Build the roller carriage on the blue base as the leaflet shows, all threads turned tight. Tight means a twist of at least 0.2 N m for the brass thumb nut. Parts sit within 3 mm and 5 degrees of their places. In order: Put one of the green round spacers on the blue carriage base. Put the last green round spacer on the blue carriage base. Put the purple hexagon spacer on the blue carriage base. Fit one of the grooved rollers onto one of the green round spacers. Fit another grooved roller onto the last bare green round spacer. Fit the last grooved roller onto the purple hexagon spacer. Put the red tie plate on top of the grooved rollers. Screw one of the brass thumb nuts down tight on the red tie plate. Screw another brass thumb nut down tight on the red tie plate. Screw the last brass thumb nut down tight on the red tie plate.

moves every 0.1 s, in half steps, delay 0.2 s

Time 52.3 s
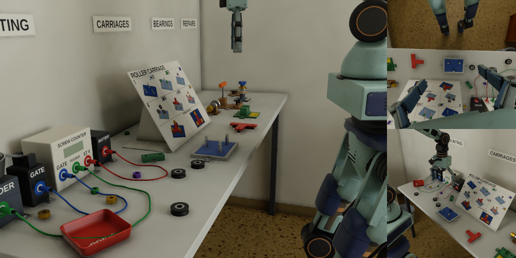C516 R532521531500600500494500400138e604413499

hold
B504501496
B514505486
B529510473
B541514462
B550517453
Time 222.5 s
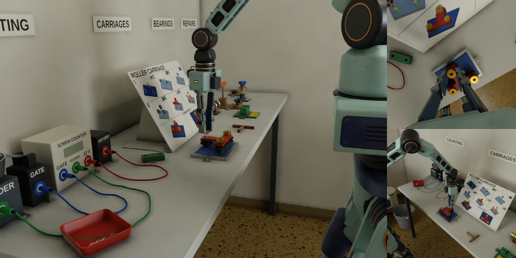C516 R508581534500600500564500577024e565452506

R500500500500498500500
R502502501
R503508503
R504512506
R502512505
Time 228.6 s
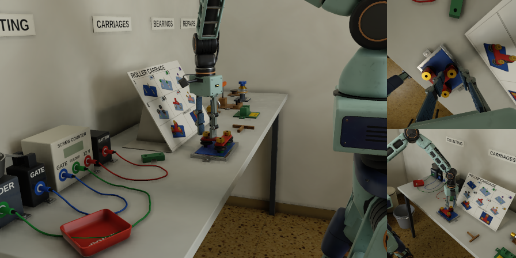C516 R507585535500600500423500564043e526455474

R500498500499390502500
R500500500498394499500
R498500499498392499500
R500500500500392500500
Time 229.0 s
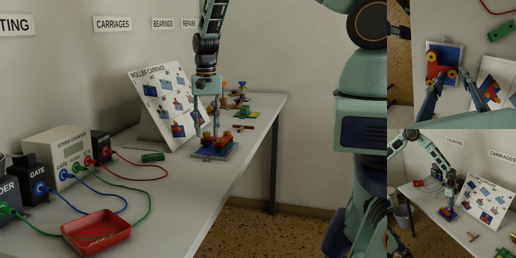C516 R508584535500600500401500487043e533451480

R502500501500390500500e526494521
R500500500500390500500
R498500499498392499500
R500498500498392499500
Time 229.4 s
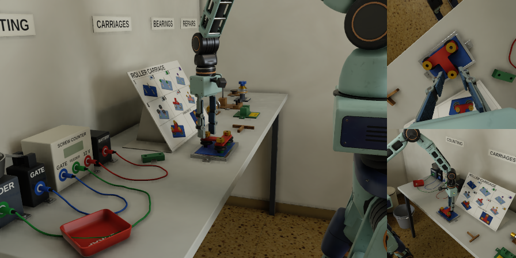C516 R508584535500600500442500418044e539450486

R500498500500392500500
R500500500499392502500
R500500500499390502500
R500500500500390500500
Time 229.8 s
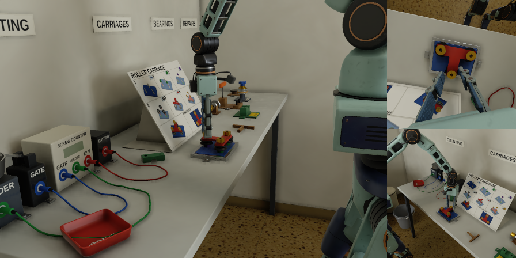C516 R508584535500600500519500402043e546449491

R498500499500392500500
R500500500500392500500
R500498500500392500500
R500498500499390502500
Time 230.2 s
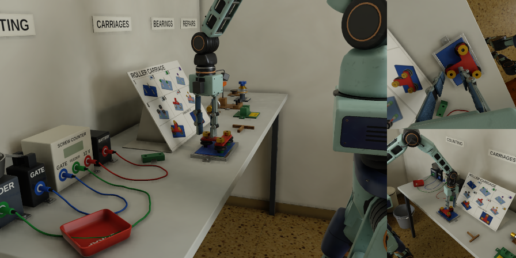C516 R508584535500600500585500448043e553450497

R500500500499392502500e529510523
R500500500500398500470
R498500499500432500500
R500500500500472500500
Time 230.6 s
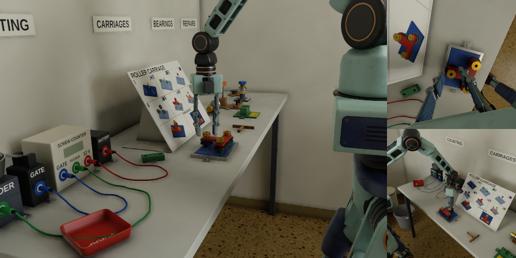C516 R508584536500600500596500526044e560452503

R500500500500492500500
hold
hold
R500500500500516500500
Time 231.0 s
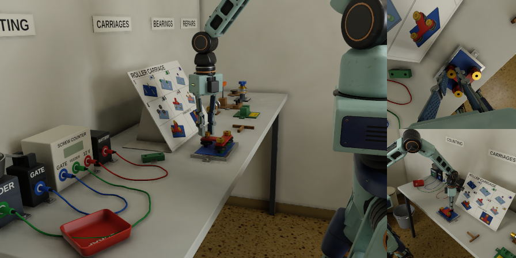C516 R508584535501600500583500556025e562453505

R500500500500536500500
R500500500500568500500
R500502500500594500500
R500502500500606500500
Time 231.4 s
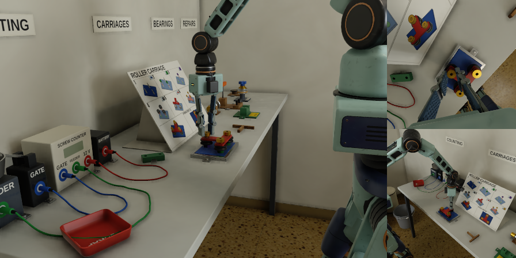C516 R508584535500600500589500545024e561452504

R500502500500608500500
R500502500500608500500
R500502500500610500500
R500502500501610498500
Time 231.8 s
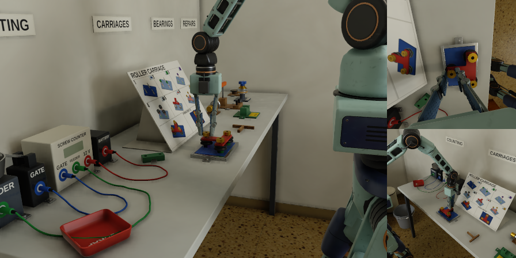C516 R508584535500600500596500472024e555450499

R502502501501610498500
R502504501500610500500
R502504501500608500500
R502504501501608498500
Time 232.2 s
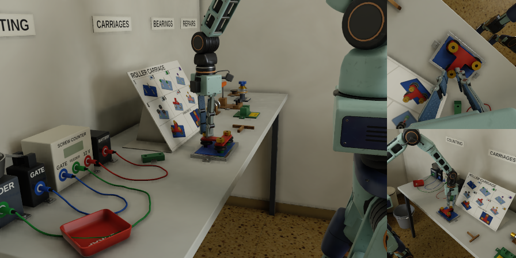C516 R508584535500600500544500410024e548449493

R502504501499608497500
R502504501500608500500
R502504501500608500500
R502504501501608498500
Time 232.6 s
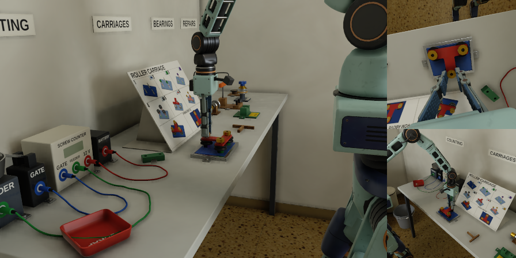C516 R507584535500600500464500407024e541449488

R504504502501610498500
R504504502500608500500
R504504502501610498500
R504504502501610498500
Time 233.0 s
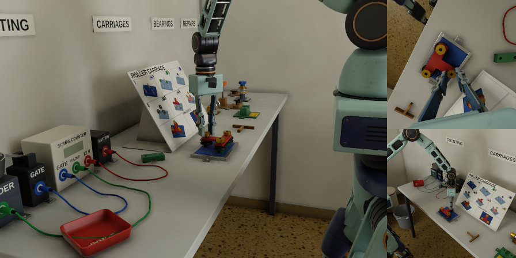C516 R507584535500600500408500461024e535450482

R504506502501610498500
R504506502501610498500
R504506502503608499500
R504506502503610499500
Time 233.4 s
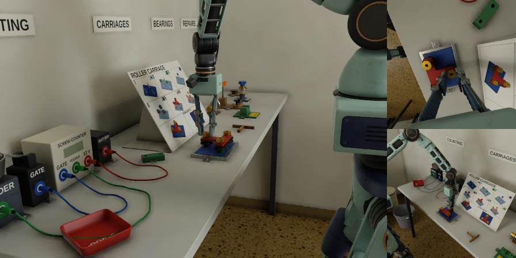C516 R507584535499600500409500542024e529453476

R504506502501608498500
R504506502501608498500
R504506502503610499500
R504506502503610499500e468532472
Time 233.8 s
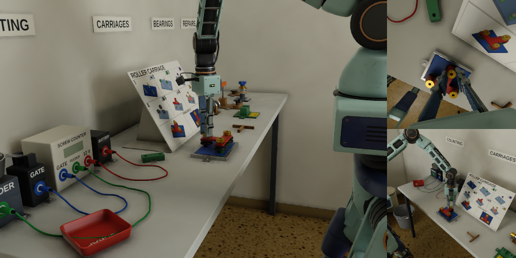C516 R507584534499600499468500595024e523457471

R504506502503608499500
R504506500503610499500
R504506500503602499500
R504506500501562498500
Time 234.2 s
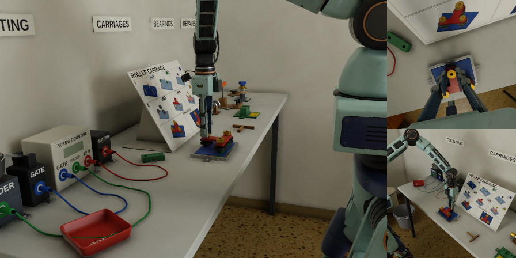C516 R506584534499600500548501588024e517463465

R504506502501522498500
hold
hold
R504506500499496497519
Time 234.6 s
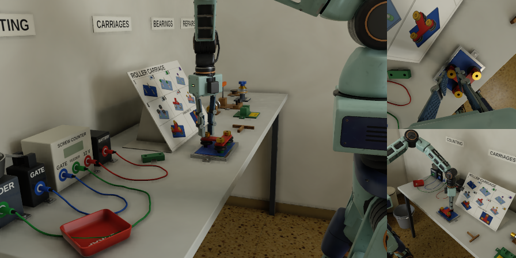C516 R506584534499600500583501555024e514466463

R504506500499492497500
R504506500501486498500
R502502501500476500500
R501500498498442499500
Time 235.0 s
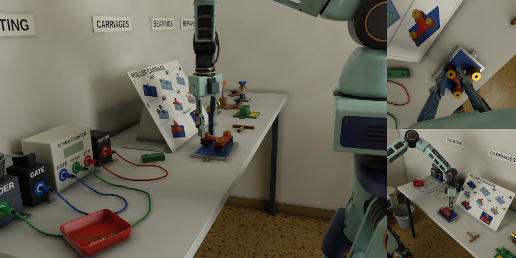C516 R507585535500600500581500558036e514466463

R500500500498408499500
R500500500500394500500
R500500500500392500500e519480517
R500500500498392499500
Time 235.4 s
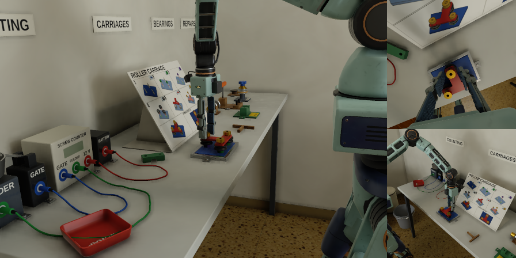C516 R507585535500600500543500590044e517463466

R500500500498392499500
R502498501500392500500
R500500500500392500500
R500500500498392499500
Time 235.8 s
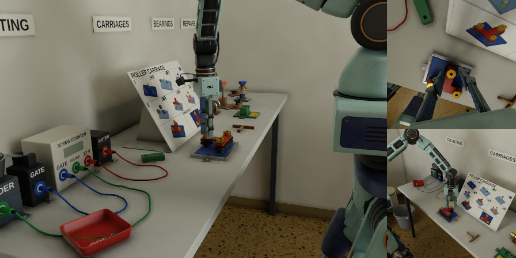C516 R507585535500600500463500593043e522458470

R500500500498390499500
R500498500498390499500
R500498500500394500500
R500500500500392500500
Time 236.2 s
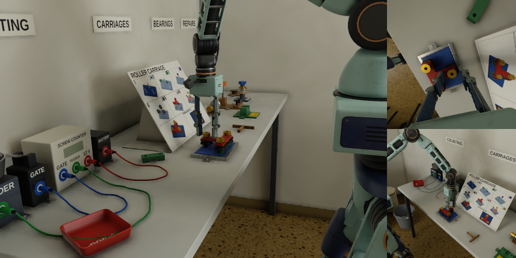C516 R507585535500600500407500537043e528454476

R500500500498392499500
R500500500498392499500
R500500500498392499500e525492523
R500500500500392500500
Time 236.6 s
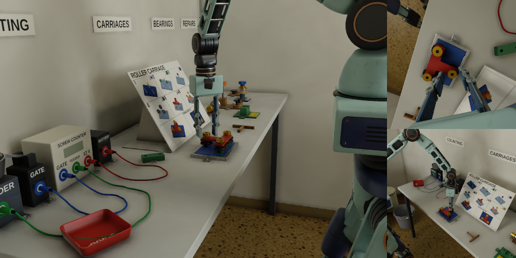C516 R508585535500600500410500457044e534451482

R498500499499392502500
R500500500498394499500
R500498500500390500500
R498500499500390500500
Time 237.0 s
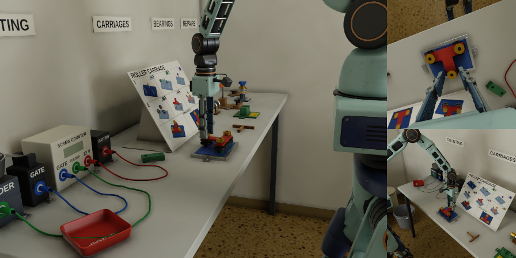C516 R508585535500600500469500405044e540449487

R500500500500392500500
R500500500498392499500
R500500500497392501500
R500500500499392502500
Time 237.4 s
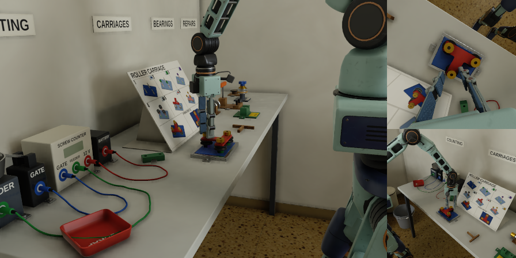C516 R508584535500600500549500413043e547449493

R500500500502392501500
R499498497500392500500e527506520
R500500500500392500500
R500500500499392502500
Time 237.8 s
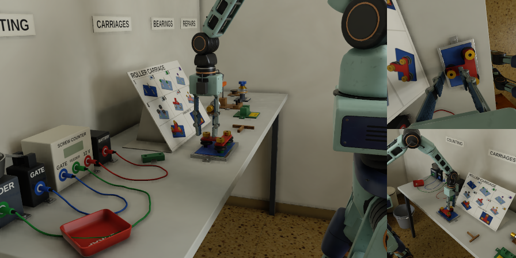C516 R508584535500600501597500476043e554450499

R501500498499398502470
R500498500500434500500
R500500500500472500500
R498502499500492500500
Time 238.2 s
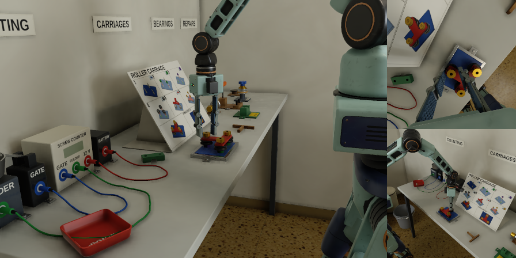C516 R508584535500600500587500549036e561452504

hold
hold
R500502500500516500500
R500502500500536500500
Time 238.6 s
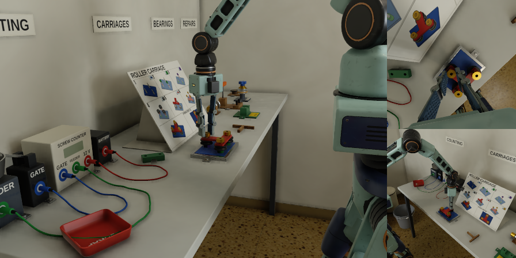C516 R508584535500600500583500556024e562453505

R500502500500568500500
R502502501500594500500
R502502501500608500500
R502502501498610499500
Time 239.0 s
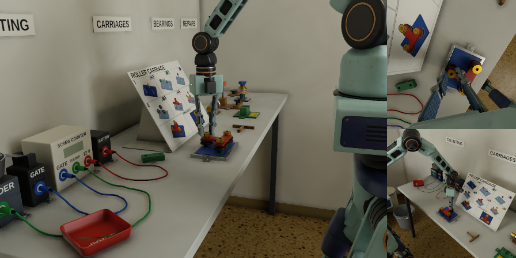C516 R508584535500600500598500521024e560452503

R502504501498608499500
R502504501501608498500
R502504501501610498500
R502504501501610498500
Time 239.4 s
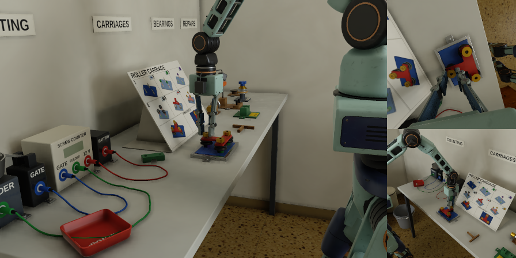C516 R508584535499600500583500444024e554450498

R502504501499608497500
R504504502499608497500
R504504502501608498500
R504504502501610498500
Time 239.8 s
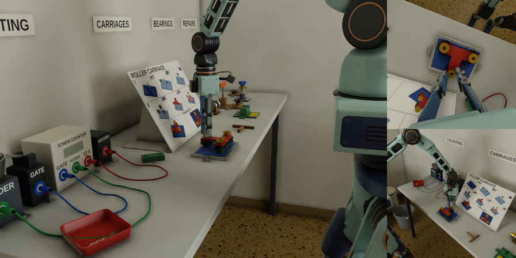C516 R507584535499600500515500401024e547449492

R504504502501610498500
R504504502501608498500
R504504502501608498500e461510469
R504504502501608498500
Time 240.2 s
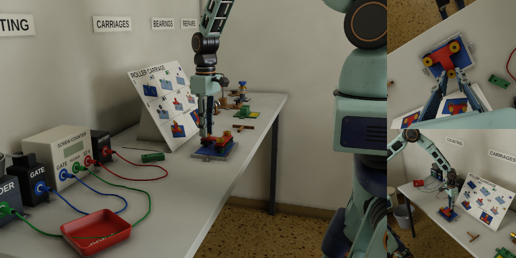C516 R507584535499600500438500422024e540449487

R504504502501608498500
R504504502501608498500
R504504502501608498500
R504504502501608498500
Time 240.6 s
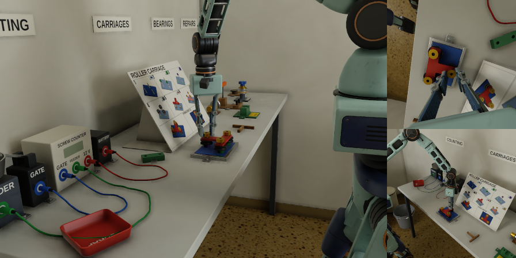C516 R507584535499600500400499492024e533451480

R504504502501608498500
R504504502501610498500
R504504502503610499500
R504504502503608499500
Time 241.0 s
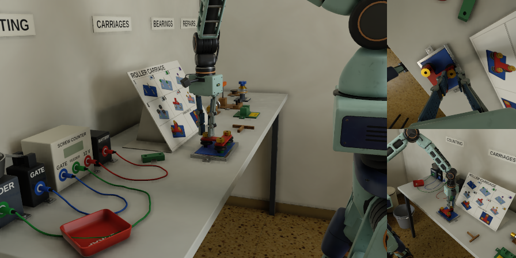C516 R507584535499600500426500567024e527454475

R504504502501610498500
R504504502503610499500
R504504502503608499500
R504504502503608499500
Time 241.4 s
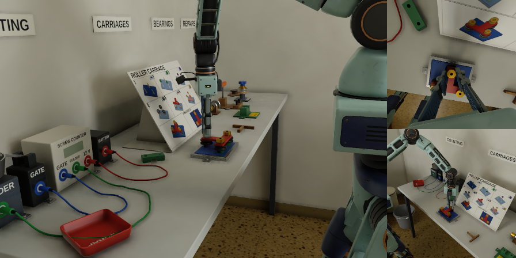C516 R507584534499600499498501600024e521459469

R504504502503610499500e472532473
R504504502503604499500
R504504502501564498500
R504504502501522498500
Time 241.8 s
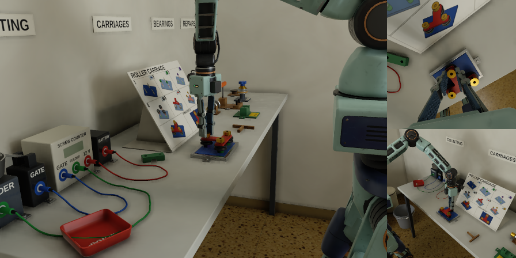C516 R507584534499600500572501570024e516464464

hold
hold
R504504502501496498519
R504504502501490498500
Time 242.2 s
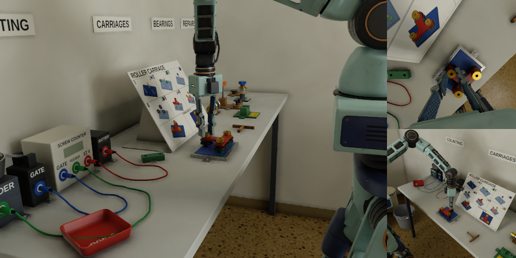C516 R507584534499600500584501555024e514466463

R504504502501486498500
R501502498500476500500
R501500498498444499500
R500500500498410499500
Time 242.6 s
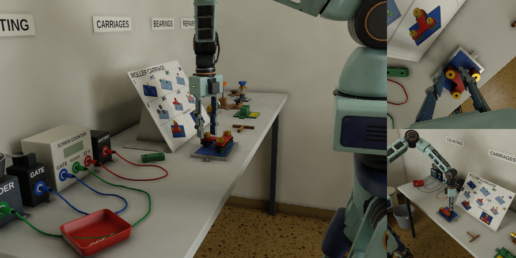C516 R507585535500600500579500561043e514466463

R499500502500394500500
R500500500500390500500e519480517
R500498500498390499500
R500500500498392499500
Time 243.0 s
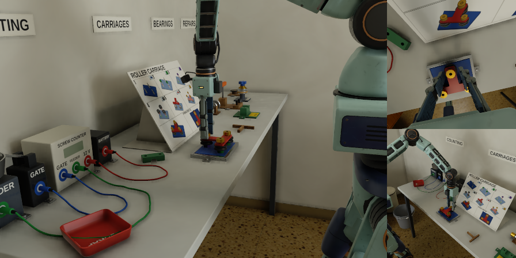C516 R507585535500600500524500597044e518462467

R500500500498390499500
R501500498498390499500
R498498499500392500500
R500500500500392500500
